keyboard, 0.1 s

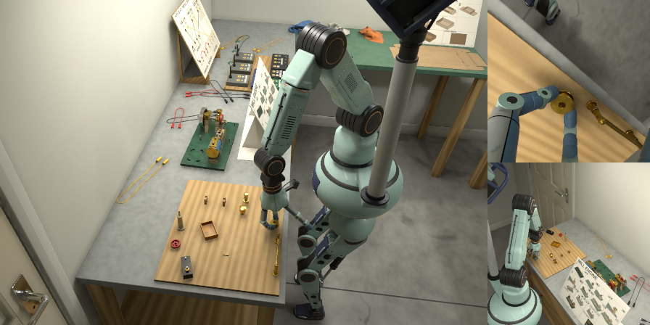R 136 950 818, 16 98 -8, 7 -9 -99, 88, tips 0 -23 147, 98 56 127, -16 12 144. Base. Camera 1853, 2 65 76, 100 -3 0

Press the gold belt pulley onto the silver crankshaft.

> a3 r1 s4 k2 l4 x15
